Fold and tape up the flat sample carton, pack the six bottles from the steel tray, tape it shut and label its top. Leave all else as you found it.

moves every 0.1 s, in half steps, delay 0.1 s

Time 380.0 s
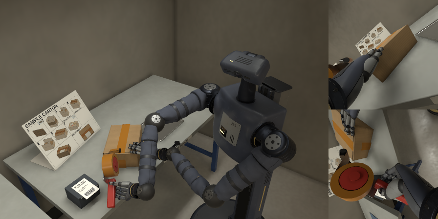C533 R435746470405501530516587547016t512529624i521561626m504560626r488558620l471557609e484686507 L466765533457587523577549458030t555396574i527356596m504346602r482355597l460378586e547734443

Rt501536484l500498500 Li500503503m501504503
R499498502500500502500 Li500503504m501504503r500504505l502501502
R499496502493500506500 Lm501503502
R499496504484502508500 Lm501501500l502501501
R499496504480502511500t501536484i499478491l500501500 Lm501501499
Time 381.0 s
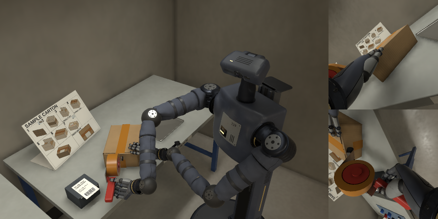C533 R435744471405497532505597525016t515531624i520564626m504560626r488556619l472555609e480684513 L466765533457587523577549458030t555396574i527356596m505345601r483355597l460378586e547735443

R497496503491502506500 Lm500497493r500505506l501500499
R498498500 Li499504505r500505506
Rt496534484i500473489l500501500 Li499505505m500498495l501500499
Li499505506m500502503r499506506l502500498
Lm500504507l501499497
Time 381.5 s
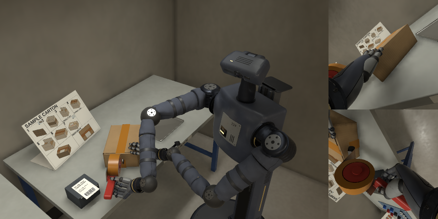C533 R435744472406495534502598518016t517530624i527563626m504560626r488557619l473554609e479683515 L466765533457587523577549458032t555396574i527355595m505342594r483354596l460377586e547735443

Rt497537483i491484494m501492497l499498499 Li498506506m500505508r499506507l501498496
Rt500540483i490489496 Lm500502504l501498495
Rt501540482i492487494l500497499 Li499506507l501497495
Rt500537483i496478490 Li499506507m500502502r500507507l501497494
Rt497533484i498472488m500489495r500498499l501500500 Lm500501501l500501500
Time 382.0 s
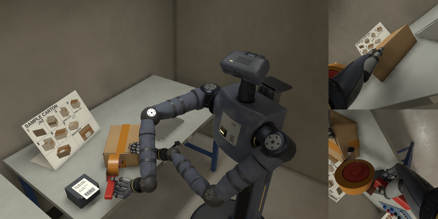C533 R435744472406495534502598519016t518533624i522566627m505561626r488557619l472554608e479683515 L466765533457587523577549458031t555396574i526355595m504344600r482354596l461375581e547735443

Li500507508m500501501r501508508l499501503
R499500502 Li500507508m500503503
R499514504505498497500t495532485i500470488r500499500 Li500508508m500503503l500502503
R500526508511496495500r500502501 Li500507508m500503503r501508509l500503503
R500526515513496495500 Lm500503504
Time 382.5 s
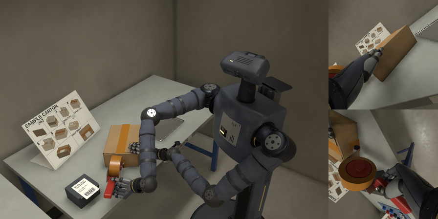C533 R435746472406496533503598520015t518533624i518566626m504560626r488556619l473554608e479684515 L466765533457587524577549458030t555396574i526356596m504345600r482355596l460376584e547735443

R501516518514498497500 Li500508508m500503504
R500502515512498497500t494532484r500501501 Ll500501501
R498496509510500498500 Lm500504504r501508508l501501502
R497492505510502498500t493532484i502469487
R499492504508500498500 Li501507507
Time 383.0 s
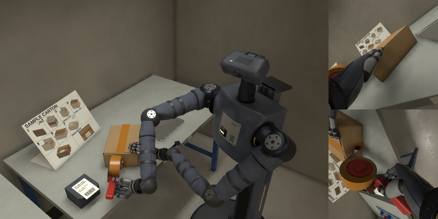C533 R435748475405496531506596529015t518533624i518566626m503560626r488558620l473554608e479685516 L466765533457587524576549458029t555396574i526357597m504346602r482355598l460377585e547735443

R499492502506500499500 Lr502507507
R499496502t494532485i499471488r500499500
hold
hold
Ri496474490r500498499 Lm499503504l500501500
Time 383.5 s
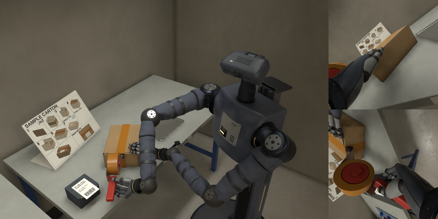C533 R435747475405497530507595531016t515530624i525563626m504560626r488558620l473554608e479685515 L466765533457587524577549458029t555396574i527357597m505347601r483355598l460377585e547735443

Rt497535484i495478491r500497499
R500502500t499536483i494481492 Li500507507r501507507
R500510500498500500500t501538483i492484493m500492497l501497499
R500518500494500501500i494481492 Lm499503503l500499500
R500522500492500502500t501536484i496478491m501491496 Li500507508
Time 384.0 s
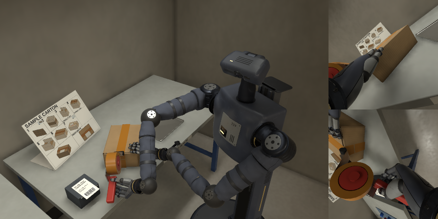C533 R435749476405497531506595530016t512529624i523562626m504560626r488558620l472555609e479685516 L466765533457587524577549458029t555396574i527357597m505346602r483355597l460377585e547735443

R498522500493500504500 Ll500500501
R498520499492498502500i499474489m501489496r500497499l500501500e499518511 Lm499504504
R499512496492498502500e498518509 Ll500499499
R500496485492500500500 Li500506507l500500499
R500476477490500501500t501537484i491480491m500491496l500499500
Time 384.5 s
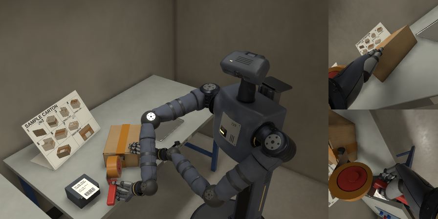C533 R435753475405497531504597522016t513528624i529559625m504559626r488558620l473556609e478690517 L466765533457587524577549458029t555396574i527356597m504347602r482355597l460376584e547735443

R500450477482500501500 L502514500i500507507r501506507l500501501
R499428488475500500500 L502510500i500510510
R497412497469500500500t502536484i499475489r501497499 L502504500i499510509
R499406502465500499500t498534484i502471488r500499500 L502500500i500507506
R499404504465500501500 L502498500m499503503
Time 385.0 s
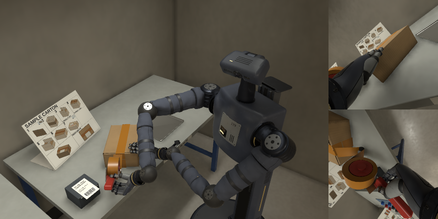C533 R435737471405505530505600499016t518532624i515566626m503559626r488555619l473555608e475681523 L466764533458588523577548458027t555396574i527359599m504348603r482357600l460377585e547734442

R500404506465500501500t494533485i505469488e485444562 L502496500i500504503r501505505
R500408516465500501500e487448571 L502494500i500502502r500503503
R499412529465502501500t492532485e490456581 L502490500m500501501r500502502
R500414541465502501500e493466588 L502488501i499500501m501497497r500501501
R501414543463502501500e499468593 L500484502i499498498r500500499
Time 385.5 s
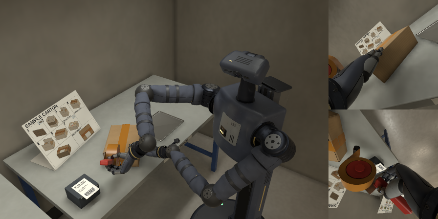C533 R435713476405516527505593464016t516532624i520566626m504560626r488555620l473555608e471667542 L466762533460589522578546458025t555396574i527361601m503351606r483360603l460377585e545732442

R499416546463502501500i500470488m501489495r500498499 L500484502i500496496m501497497r500496496
R499416546463500501500 L500484502i500496496r499495495
R501416545464500503500 L502486500m500499499
R501420543466502503500 L502486500i500499499r500499498
R501450527480502501500
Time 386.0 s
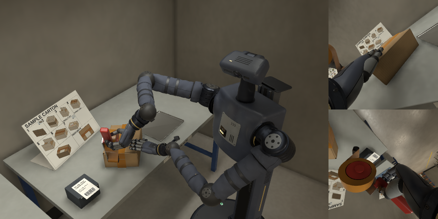C533 R435691487405523520504575434016t516532624i518565626m504561626r487555619l473555608e472662567 L466758533460589522578545458029t555396574i526357597m504347602r482355598l460377585e544731441

R502482508 L500496500
hold
hold
hold
hold
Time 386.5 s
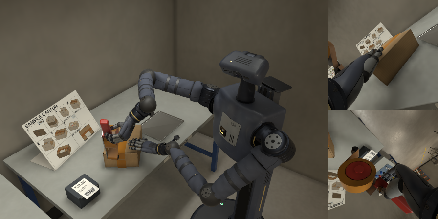C533 R435687489405525519504570429016t515531624i518565626m504560626r487555620l473555608e474661573 L466757533460589522578545458029t555396574i526357597m504347602r483355597l460377585e543730441

R502496501500500500500
R504498499 L502500501
R504498499
hold
L502498500
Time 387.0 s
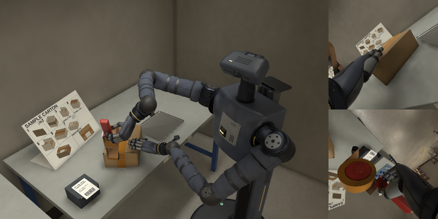C533 R435687490405525519504570429016t515531624i518565626m504560626r487555620l473555608e474661574 L466757533460589522578545458029t555396574i526357597m504347602r483355597l460377585e543730441

hold
Re498508499
Re493532496
Re490552492
Re490558486
Re492560484
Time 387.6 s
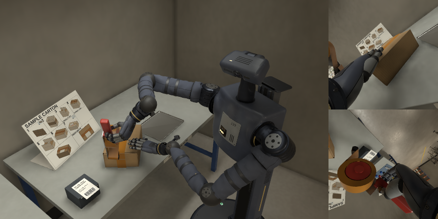C533 R435687490405525519504570429016t515531624i518565626m504560626r487555620l473555608e472667573 L467757533460589522578546458029t555396574i526357597m504347602r483355597l460377585e544730441

Re494562483 Le500500498
Re497560478
Rt495532485i501470487r501499500e498562476
Re501562471
Re502560468
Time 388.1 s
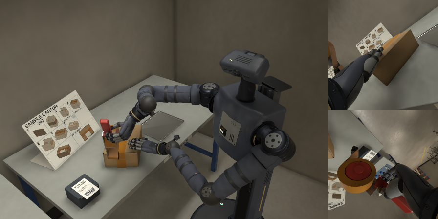C533 R435687490405525519504570429016t515531624i519565626m504560626r487555620l473555608e471684568 L466757533460589522578546458029t555396574i526357597m504347602r483355597l460377585e544730441

Rt497534485i497476490r500496498e504548474
Rt500535485i496480492m500491496l500499500
hold
hold
hold
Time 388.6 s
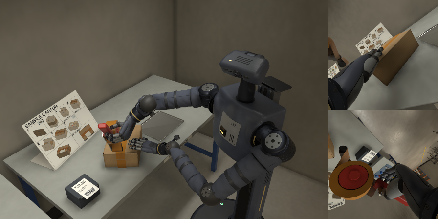C533 R435687490405525519504570429017t513529624i524561626m505559626r487557620l473555609e472694563 L467757533460589522578545458029t555396574i526357597m504347602r483355597l460377585e543730441

R487486522490510502500t501536485i496478491 L503476479501496498500e487478472
R472476546478520503500 L508450459505490495500e482466453
R465472558472524505500 L508440450507488494500e495478454
R467472558472524505500i498476490 L508440450505488495500e505492464
R469470555472524505500i498475489 L508440449505488495500
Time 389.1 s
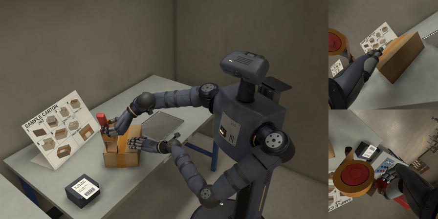C533 R430684498407526526494559420017t514530624i521563626m504560626r487556620l473554609e473694569 L468749527461589523582545464029t555396574i526357597m504347602r483355597l460377585e542726434

R469470555472524505500 L510440448505488495500
R467470556472524505500i501473488 L510442450505488495500
R467472558472524505500t499534485i504472488m501490496 L508442450505488495500
R469474557472524505500 L508442450506488492500
R472476559472524505500i498476490m500491496 L508440450506488492500e496472466
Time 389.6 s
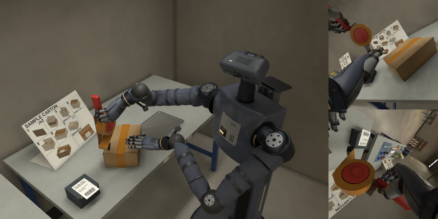C533 R421677513413532539473535410016t515530624i522562626m505560626r487556620l473554609e476695579 L470733513463590523587542475029t555396574i526357597m504347602r483355597l460377585e543723425

R474480558472524505500 L510442448505488495500
R476482560472524505500 L511444448505488495500
R478484567474524504500i496478491 L513444447505488495500
R481488573476526504500 L513444447503490495500
R483494579476528504500 L513446447501492498500
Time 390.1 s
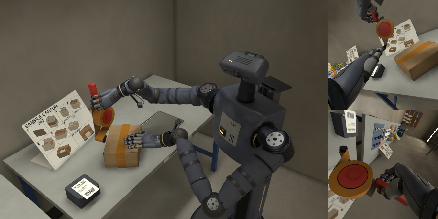C533 R414672530422540548452510413016t515529624i523561626m504559626r487557620l473555609e480696588 L472718499465591524592538488029t555396574i526357597m504347602r483355597l460377585e543717417

R484496583476530502500t500535485i498476490 L515448447498496500500
R487502586478530502500 L517448444498496500500
R492506589478530502500 L519448444498496500500e511466460
R496508590478530503500 L519450446496496501500
R496510592478530503500 L521452443496496501500
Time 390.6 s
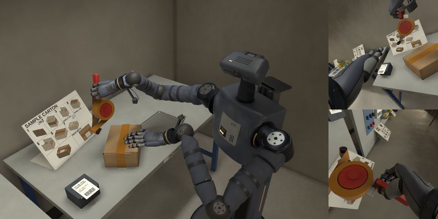C533 R410674553435550557431491429016t514529625i523561626m504559626r487557620l473555609e487696600 L476704484465591522592538492029t555396574i526357597m504347602r483355597l460377585e545710407

R498512589478530502500t501536484i497478490 L521452443498496500500
R498514589478530502500 L521450443499496502500
R500514591480530501500 L521452443497496503500
R501516593480532501500t502538484i493483492m500493497r501495498l500498499 L522452441496496501500
R504520596482534502500e538486536 L523452443498496500500
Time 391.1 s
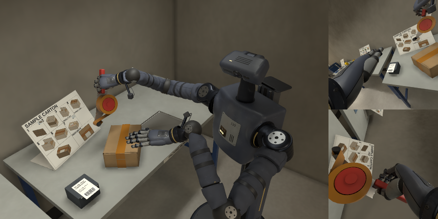C533 R409678578450561561414477454016t514527625i528557625m504558625r487557620l473556609e497693612 L481691469462591518592539495029t555396574i526357597m504347602r483355597l460377585e550703398

R504524598486534501500e534492529 L521452443498496500500
R507526599485536500500t503537484i497480491e527510518 L520454441498496500500
R509528599485536500500e520528507 L522454439498496500500
R509530599486536501500e515536500 L526458440497494503500
R510528598486536501500i500478491l499500500e512536497 L526460440497494503500
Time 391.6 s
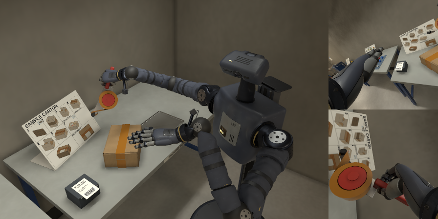C533 R411686605470571564405472487016t515528625i520560625m504559625r488556620l473554608e506694619 L487679454461591515592540497029t555396574i526357597m504347602r483355597l460377585e557695389

R510528598486536501500e507532494 L528460439499494504500
R510530598486536501500e505522497 L527462437500492506500
R514530596487536499500 L529466437500490506500
R521528592487534499500 L529466437500490506500
R530530585486534501500 L532466438498490509500e555486472
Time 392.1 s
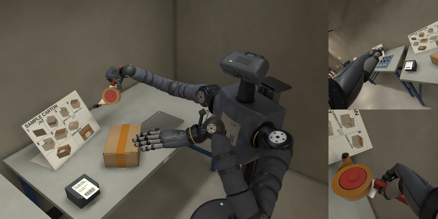C533 R414695631490579561407471522016t515528625i518560625m504559625r488556619l472555608e508702618 L494668437456589511590544503029t555396574i526357597m504347602r483355597l460377585e567692382

R537532579485536500500 L534468438498490509500e557490473
R545528571485536498500 L535470435500490506500
R552528565484534496500 L533472436500490506500
R556530560484532494500t502537484i502477490l501500500 L532474438500490508500
R564530556484534494500 L533474442500490508500
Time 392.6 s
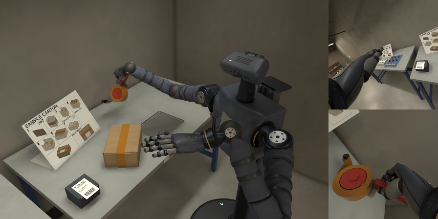C533 R425704652509586550419478554016t515528625i518560625m504559625r488556619l472555608e510706618 L502660420449586505586551511029t555396574i526357597m504347602r483355597l460377585e581689375

R569530553484534494500 L534476446498490507500
R571530552484534494500 L534478448498490509500
R573532552484534494500e514508505 L543478442495488512500
R573530552484532494500 L553480433489486515500
R575530551482532494500 L560482435486486520500
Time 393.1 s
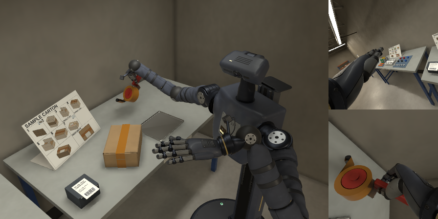C533 R444713667527591530439492579016t515528625i517560625m504558625r488556619l473555608e513710618 L511653405441581498580558518029t555396574i526357597m504347602r483355597l460377585e596689372

R575530551482534494500t501537484i503476489 L561486441486486520500
R573532552484534494500 L559490446486486518500e602514513
R568530549486530493500 L552492454487488516500e574530516
R541518531491518496500i499480491l499500500 L532496471492492510500e534524512
R513502509 L511500487e514508505
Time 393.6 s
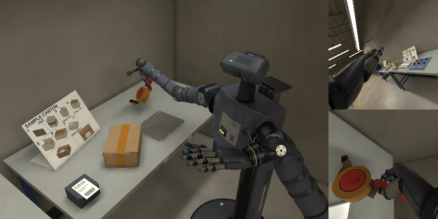C533 R464723680538592506465508593016t515528625i522559625m504559625r488557620l473555608e516711619 L526649390429568481566573518029t555396574i526357597m504347602r483355597l460377585e622694374

Le506498500
R499496496500500500500
B500500499
R500496500498500500500t502537484m500494498l501499500 B498500493
R500496500 B494500480
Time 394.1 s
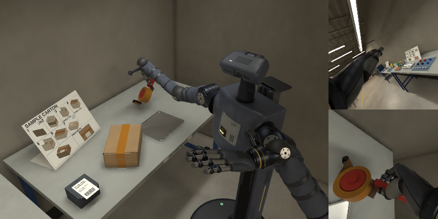C533 R465724681539592504468510594016t515528625i521560626m504559625r488557620l472555608e516711619 L527649388429567479564574518029t555396574i526357597m504347602r483355597l460377585e624695375

R502496501 B490500464
L503498503 B486501450
R507498504 B483501439
B481501432
L502500500 B480501428
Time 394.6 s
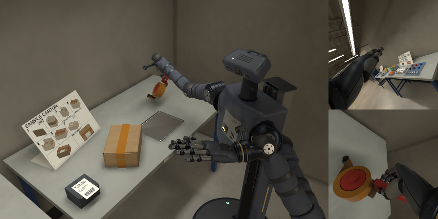C533 R496724701539592498482510598016t515528625i521560626m504559625r488557620l473555609e537711631 L515649401427567490567574509029t555396574i526357597m504347602r483355597l460377585e609695375

B479501425
B479501426
B480501431
B482501439
B486501449
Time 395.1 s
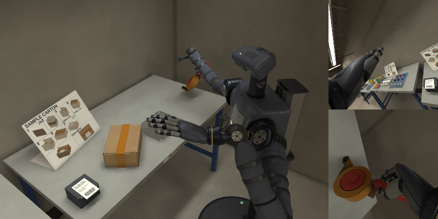C533 R561724724537592487508510599016t515528625i521560626m504559625r488556620l473555609e582711646 L499649430427567509567574491029t555396574i526357597m504347602r483355597l460377585e583694379

R497494497 B489501462
R495494497 L497502495 B493500477
R493494498 B498500492
R493494498 L500502494 B506500500
R493496498498500500500 B517500502
